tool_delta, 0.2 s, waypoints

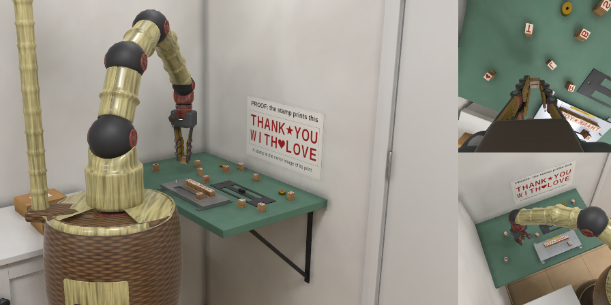R -170 639 2171, -1 100 1, 91 1 -41, 21. Camera 723, 0 28 96, 100 -1 0

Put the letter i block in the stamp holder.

R446541498499499558489
